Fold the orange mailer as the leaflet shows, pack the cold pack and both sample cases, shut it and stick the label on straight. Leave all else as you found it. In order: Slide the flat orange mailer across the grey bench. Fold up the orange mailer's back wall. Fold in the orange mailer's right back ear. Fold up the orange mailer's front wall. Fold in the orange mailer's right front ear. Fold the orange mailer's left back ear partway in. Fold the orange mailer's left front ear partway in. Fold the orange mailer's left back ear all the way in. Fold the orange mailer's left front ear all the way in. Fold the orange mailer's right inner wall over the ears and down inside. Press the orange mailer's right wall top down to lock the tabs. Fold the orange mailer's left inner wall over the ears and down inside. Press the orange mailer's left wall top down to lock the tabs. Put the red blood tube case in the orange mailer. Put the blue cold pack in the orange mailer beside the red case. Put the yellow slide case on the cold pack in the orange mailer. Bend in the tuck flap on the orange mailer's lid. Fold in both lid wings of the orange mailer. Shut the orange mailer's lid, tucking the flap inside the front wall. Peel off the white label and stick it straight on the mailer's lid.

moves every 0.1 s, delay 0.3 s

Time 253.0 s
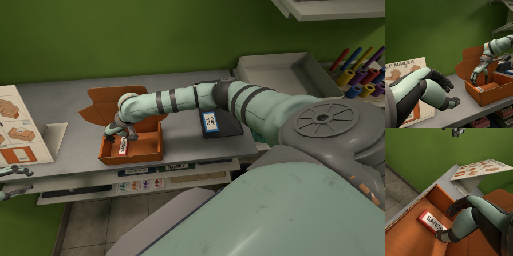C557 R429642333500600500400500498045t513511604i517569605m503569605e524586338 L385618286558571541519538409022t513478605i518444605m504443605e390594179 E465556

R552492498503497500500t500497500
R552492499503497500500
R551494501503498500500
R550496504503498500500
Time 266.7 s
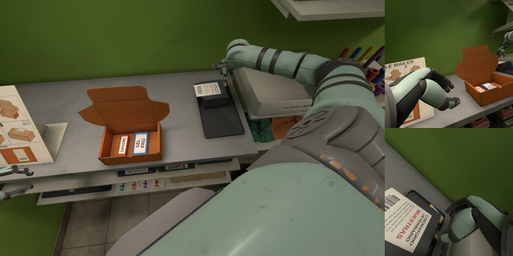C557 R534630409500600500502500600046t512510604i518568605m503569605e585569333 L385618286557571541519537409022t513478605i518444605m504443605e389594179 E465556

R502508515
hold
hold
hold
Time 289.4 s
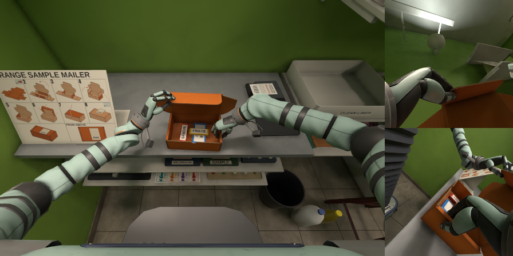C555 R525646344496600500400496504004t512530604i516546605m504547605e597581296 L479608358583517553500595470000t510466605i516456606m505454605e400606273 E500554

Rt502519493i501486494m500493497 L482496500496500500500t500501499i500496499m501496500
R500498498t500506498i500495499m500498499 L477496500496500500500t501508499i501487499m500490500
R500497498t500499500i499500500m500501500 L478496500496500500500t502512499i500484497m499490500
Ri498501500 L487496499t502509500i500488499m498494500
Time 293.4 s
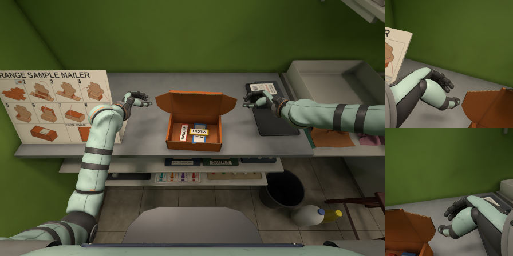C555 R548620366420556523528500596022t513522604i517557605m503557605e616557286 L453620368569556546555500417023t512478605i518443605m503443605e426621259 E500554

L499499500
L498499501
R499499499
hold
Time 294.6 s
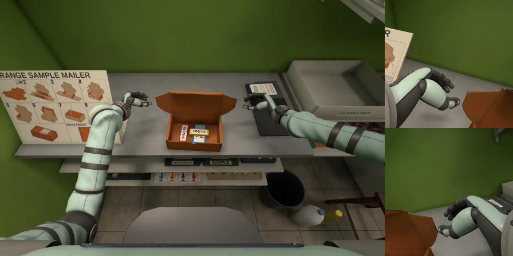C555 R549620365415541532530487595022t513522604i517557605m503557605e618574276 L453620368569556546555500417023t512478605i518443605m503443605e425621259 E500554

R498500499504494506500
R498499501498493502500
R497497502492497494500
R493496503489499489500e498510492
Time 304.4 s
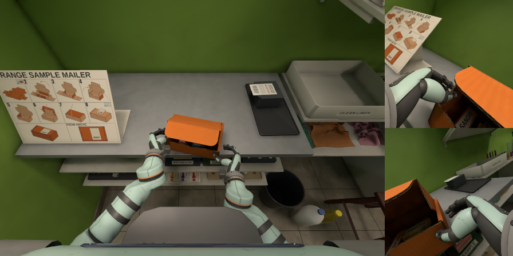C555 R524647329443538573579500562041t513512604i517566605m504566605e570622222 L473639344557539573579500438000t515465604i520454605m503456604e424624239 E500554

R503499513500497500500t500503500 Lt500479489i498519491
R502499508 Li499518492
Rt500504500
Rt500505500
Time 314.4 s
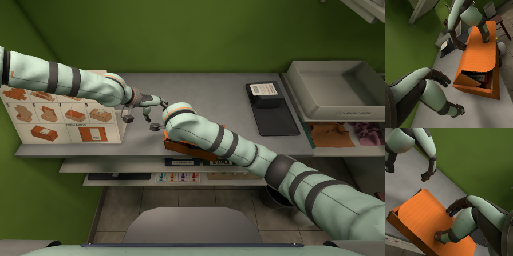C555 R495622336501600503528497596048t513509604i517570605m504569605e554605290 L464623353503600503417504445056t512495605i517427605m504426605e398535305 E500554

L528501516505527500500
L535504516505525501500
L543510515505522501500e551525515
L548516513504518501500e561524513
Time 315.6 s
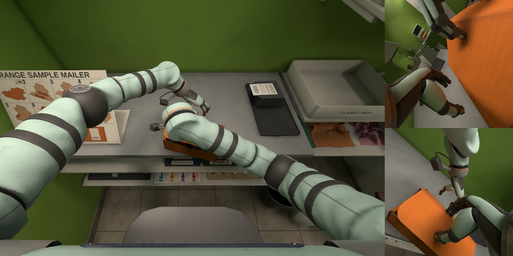C555 R494621336501600503528497596048t513509604i517570605m504569605e554605290 L501637369505599514403501524056t512495605i517427605m504426605e438569314 E500554

L500504498
L499513497
R501502500502500500500 L498518496
R501508502506500498500 L499518496
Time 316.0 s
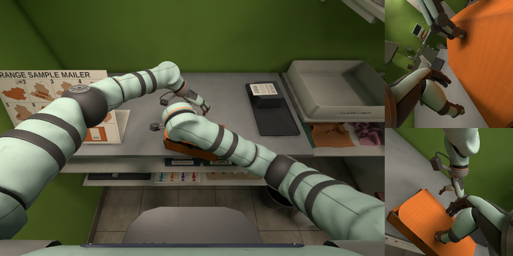C555 R495621336501600503528497596048t512509604i517570605m504570605e554605290 L501637369505599515403501523056t512495605i517427605m504426605e439569314 E500554

R502512503507500498500 L499512497
R504512505505500499500t500501500 L500504498
R505512507503500499500
R507511509502500499500i500499500
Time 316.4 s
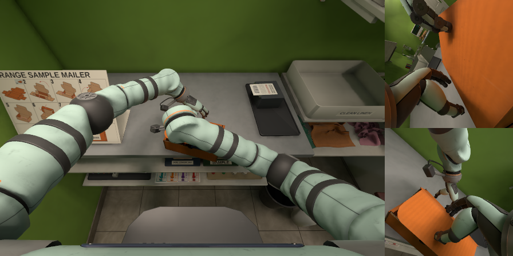C555 R495623337502600507528492596049t512508604i517570605m504570605e556604291 L500644368505599515403501523056t512495605i517427605m504426605e441574312 E500554

R506507507t500509500i500496500m500498500
Rt499510500 Li501500500
R502501501
R501501500m500498500
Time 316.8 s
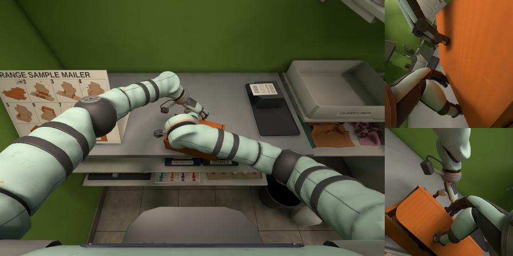C555 R497628341504599513528486595052t513505604i517570605m504570605e560602294 L500646368505599515403501523056t512495605i517426605m504426605e442575312 E500554

hold
R501501499500500500500
R501504498504499499500t498508500e504497502
R502509496509499498500e506498501
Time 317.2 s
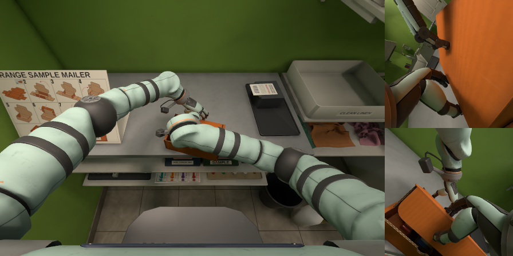C555 R497629342504599513528486595049t514507605i518568605m504569605e560602294 L500646368504599515403501523056t512495605i517426605m504426605e442575312 E500554

R502513494513500496500e504502498 Li502501500
R501515493515500495500t497507499
R499515492515500496500t497505499i500499500
R499515491514500496500t497503499i500501500m500501500
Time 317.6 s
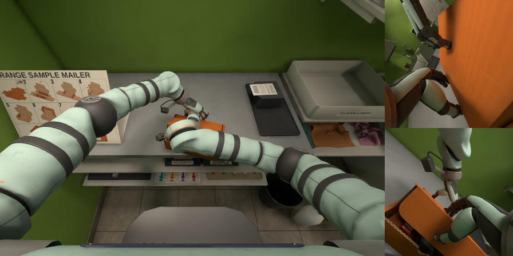C555 R497631341505598521527479594048t514508605i517567605m504569605e562602294 L500646368504599515403501523056t512495605i517426605m504426605e442575312 E500554

R500511493510500497500t498502500
R500504496t498502500
Rt498502500
Rt498504500i500498500m500498500 Li501501500
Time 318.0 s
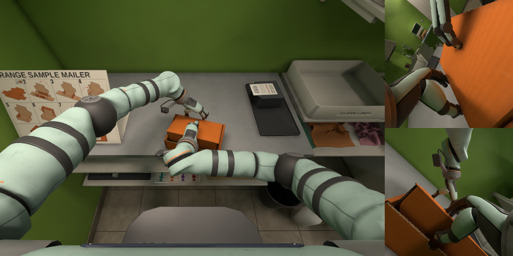C555 R497637338512590542525456587049t513508604i518568605m504570605e560604291 L500646368504599515403501523056t512495605i518426605m504426605e442575312 E500554

Rt499507500i500496500m500497500 Lt500501500i501500500m500499500
R501500497498500500500t500503500i500498500m500499500 Lt500502500i501498500m500498500
R502501495495499501500t500499500i500501500m500501500
R501501494493499502500t500498500m500501500
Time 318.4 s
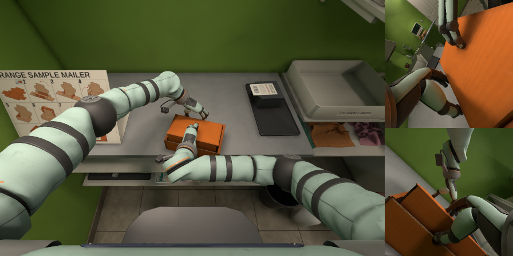C555 R496638338512588545524453585051t513507604i518570605m504570605e560605290 L500646368504599515403501523056t512495605i518426605m504426605e442575312 E500554

R500500495492500502500t500498500i500501500m500501500 Li500499500
R500499496491500503500t500497500i500502500m500501500e502498502
R500499496491500503500t500496500i500503500m500503500e502497503
R499499495491500503500t500492500i500510500m500508500 L500490499
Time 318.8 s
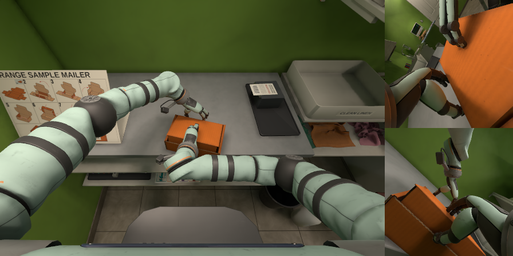C555 R497638336511591540524459588054t513506604i518572605m504573605e561605290 L500646368504599515403501523059t512497605i519424605m504425605e442575312 E500554

R499500495490500503500t500488500i500516499m499514500 L500478500t500499500i499502500m500501500
R499501495490500502500i499514498m499515499 L499471501499499501500t500494500i499507500m500507500
R499501496491500502500m499511499 L496470501497498501500t500488500i500512500m500512500
R499501496492500503500i500499500 L489470500493497502500t501495500i500503500m500501500
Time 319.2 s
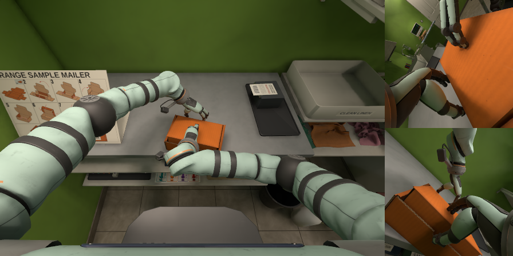C555 R496638334507596528525471592064t513501604i518577605m504578605e561605290 L500644368504599515403501523060t512497605i518424605m504425605e441574312 E500554

R499502496492500502500m500501500 L482472500487496504500t500501500i500501500m500501500
R500503496493500502500i500496501m500499500 L478472500484495505500t500498500i500504500m500504500e506492502
R500503496495500502500m500497500 L477473500484495505500t500496500i500505500m500505500e509495501
R500504497497500501500i500497501m500496501 L483481499489496504500t500496500m500504500e509496501
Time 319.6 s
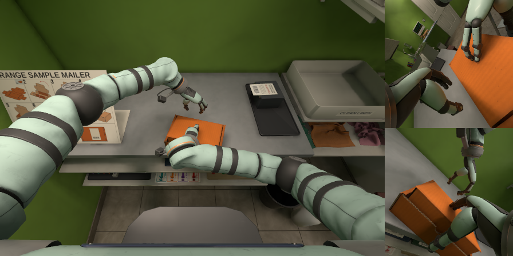C555 R496639333504599515526485595081t513492604i517591604m503594604e561606289 L498632369502600510402500520043t513489605i518433605m504433605e436567315 E500554

R499506498m500495501 L493491497495498502500t500495500i500503500
R500506498m500495501 L498497497t501486497i500510498m500505499
R500506497m501494501 Lt500499500i500499500m500501500
R500505498i501500500m501493501 Li500497500
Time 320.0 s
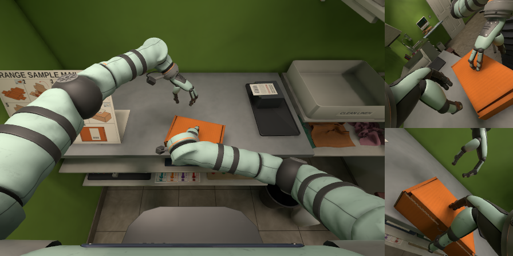C555 R496641331502600508526492596081t513491604i517587605m503593604e561606288 L488622368496599488401497514039t513487605i518436605m504435605e437563315 E500554

Ri501501500 Li500495501
Rm501492502 Lm500499500
Ri500501500m500491503
Rm500490503
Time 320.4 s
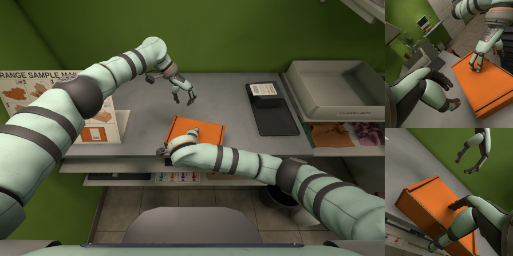C555 R496643332502600508526491596081t513492604i518586605m503592604e562606289 L488622368495599487401497513032t513482604i518438605m504438605e438564315 E500554

Ri500501500m500489503
Rm501488502 Lt500498500i500501500m500501500
R501498498m501487502e502498503 L495497498502494498500t500497500i500502500
R504491497500499500500m501486502e505498502 L487494496504486495500t501489498i500507499m500503499
R511490494505497499500m500489501e516499499 L481492493505482493500t500498500i500502500m500502500
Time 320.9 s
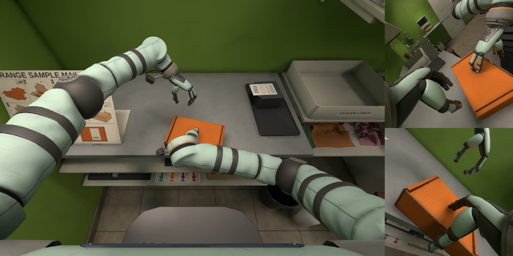C555 R496643332502600509526490596081t513492604i518587605m503592604e562606289 L488622369495599487401497513036t513485605i518436605m504437605e438564316 E500554

R520494490511495498500m499502500e528497498 L479491491506480492500t500501500
R527499489514494497500m499507499e534494498 L481492491506480493500
R530501489514493497500m500508499e535492498 L483492492506480493500
R529503493512494498500e532489499 L484492493506480492500
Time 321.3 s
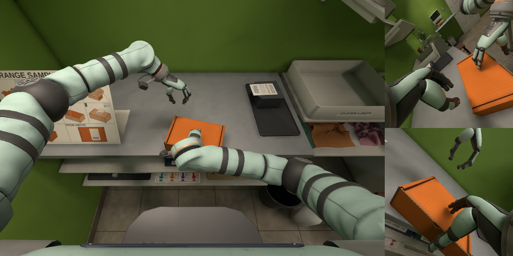C555 R500640330503599515523485596079t513492604i518587605m504579606e565606288 L483620367504600493400504492027t513479604i518441605m504439605e420564312 E500554

R526505499509496498500e526488501 L483492494506481492500
R521506506505498499500m500501500e519487504 L482493494505481493500
R516506511e513488506 L482493494505480493500
R510504515e506490508 L483493493506481493500e478492481
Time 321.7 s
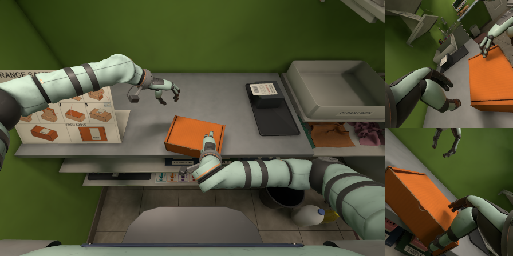C555 R512641328504594534513465593081t513492604i518587605m504587605e580603288 L475616365516599506409517463030t513482604i518439605m504439605e399562305 E500554

R504501516e500491509 L484492491506482492500e478513477
R502498517e498491509 L484492491507483492500
R501498517e497491509 L482493492509484491500
R501498517t500502501e497491509 L479495491511486490500
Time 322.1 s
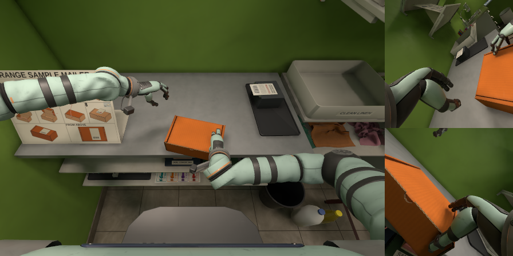C555 R518644333504593537512463592081t513491604i518587605m504587605e586598290 L467614362522595520426530440030t513482604i518439605m504439605e387557297 E500554

R501498516t500504501i500498500m500499500e497492509 L477496490512489490500
R502492506t500499500i500494501m500495500e500495504 L476497489514491490500
R502483491i500493501m500494500e505499498 L476498488515493489500
R502471491496499500500i500490500m500490500e507494501 L475498486517495489500
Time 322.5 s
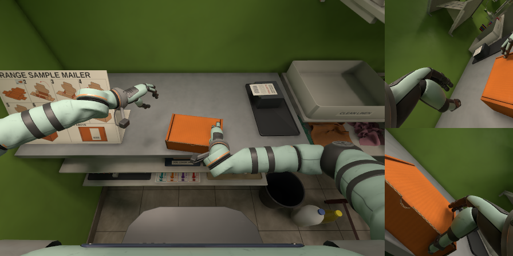C555 R518643341504593537512463592081t513490603i518587605m504587605e586594294 L459611359529588538445548432030t513482604i518439605m504439605e379572282 E500554

R502461501491499501500i500489500m500488500e508483509 L474499485518496489500
R505462513486498501500i500490500m500488500 L474499485519496488500
R510469523483497501500i500489500m500488500 L473500486519496488500
R510479519488498502500t500505502i500499500m499500500 L473501487519496489500
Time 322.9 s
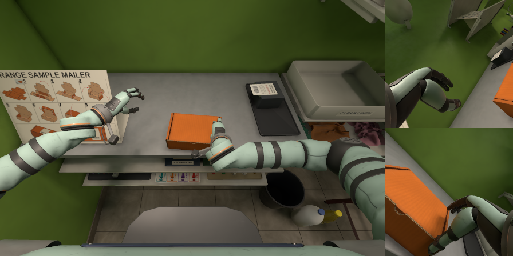C555 R519634340504594533511467594076t513489603i518577606m504579605e588591295 L449609354539570560461571442030t513482604i518439605m504439605e377589260 E500554

Rt500501500i500500499m499500500 L474501487518497489500
R502497500499500500500t500505501i500497500m500496500 L481501490513497492500
Rt500509501i500495500m500495500
Rt500514501m500495500 L498500499
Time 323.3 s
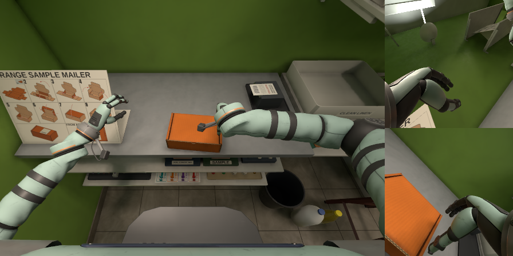C555 R521624347501599515509485599065t513490603i518567606m504568605e592580300 L439608349546547576475588460030t513482604i518439605m504439605e385604240 E500554

Rt500513500
Rt500511500
Rt500510500
Rt500506500i500495499m500497499
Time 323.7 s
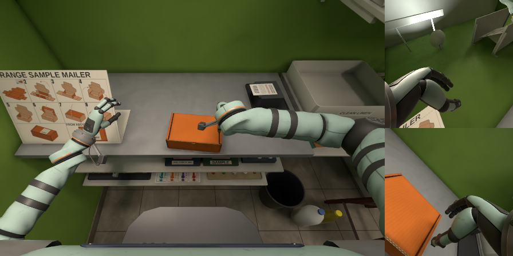C555 R522623347501599514509486599050t513502605i518564606m503564605e592579301 L434608347547535581482594470030t513482604i518439605m504439605e390608236 E500554

Rt500499500i500499500m501500500
Rt500503500m500501500
Rt500508499i500497500m500499500
Rt500501500i500501500m500501500
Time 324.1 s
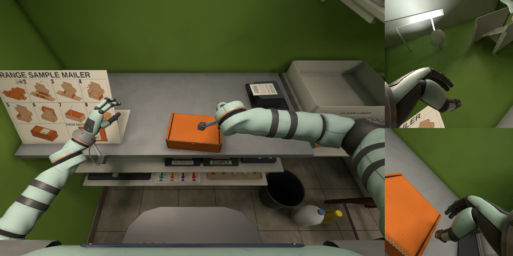C555 R522623347501599514509486599037t513512605i518562605m503562605e592579300 L434608347547535581483594470030t513482604i518439605m504439605e390608235 E500554

Rt500501500
R501499499m500501500 B500500499
B502498493
B504495484
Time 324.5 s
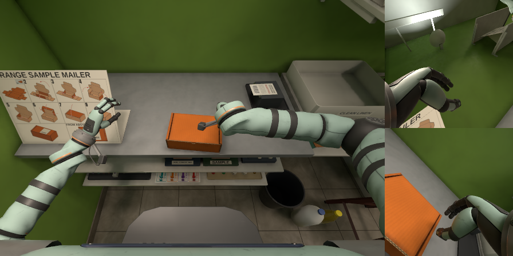C555 R522623347501599514509486599035t513515604i518561605m503563605e592579300 L434608347547535581483594470030t513482604i518439605m504439605e390608235 E500554

B507492473
B509490464
L503499501500500500500 B511487455
B513485446
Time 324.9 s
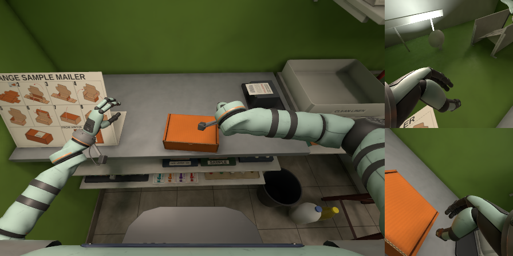C555 R522623348502599514509486599036t513515605i518563605m503564605e592579302 L434608347547534581483594470030t513482604i518439605m504439605e390608235 E500554

B514483439
B515481434
B517479428
B518478425
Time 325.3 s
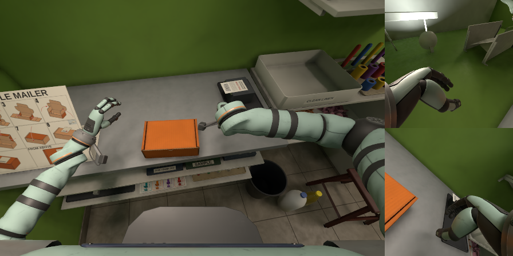C555 R522623347501599514509486599036t513515605i518563605m503564605e590579302 L434608347547534581483594470030t513482604i518439605m504439605e389608232 E500554

B518477423
B518477422
B518477422
B518478424
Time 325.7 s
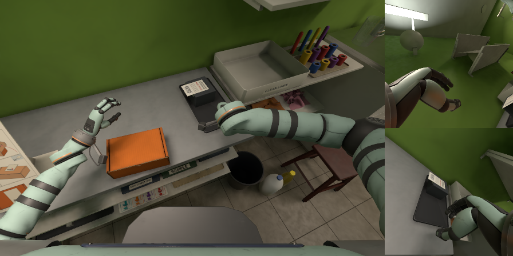C555 R522623347501599514509486599036t513515605i518563605m503564605e593579300 L434608347547534581483594470030t513482604i518439605m504439605e390608236 E500554

B517479427
B516480432
B515482438
B513484445
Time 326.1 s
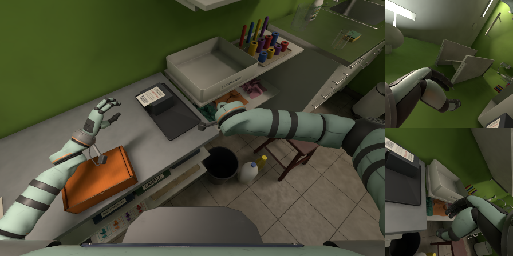C555 R522623347501599514509486599036t513515605i518563605m503564605e589579302 L434608347547534581483594470030t513482604i518439605m504439605e389608231 E500554

B511486453
B509489461
B507492470
B505495481
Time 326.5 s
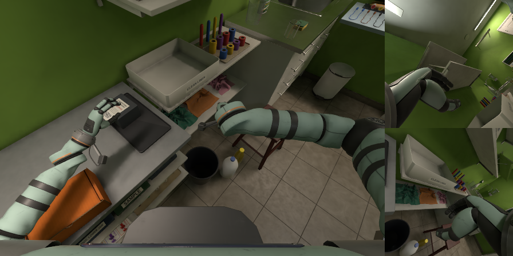C555 R522624347501599514509486599036t513515605i518563605m503564605e590579301 L434608346547535581483594470030t513482604i518439605m504439605e389608232 E500554

B503498491
hold
hold
hold
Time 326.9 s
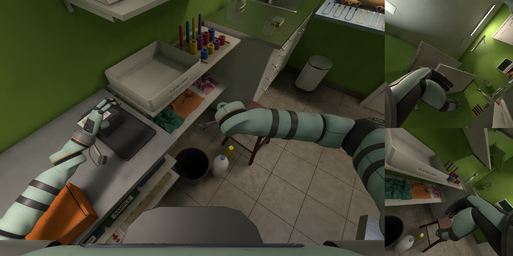C555 R521623347501599514509486599036t513515605i518563605m503564605e591579300 L434608346547535581483594470030t513482604i518439605m504439605e389608234 E500554

L501498499
hold
hold
hold
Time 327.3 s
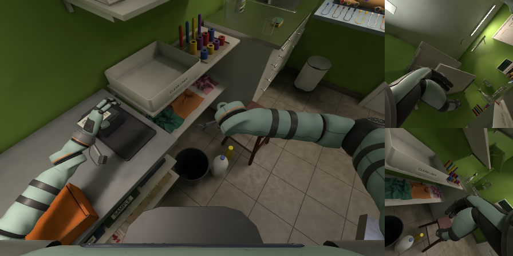C555 R522623347502599514509486599036t513515605i518563605m503564605e593579300 L434608347547534581483594470030t513482604i518439605m504439605e390608236 E500554

hold
L480503492499501501500
L460507486498501502500
L454508484497501502500
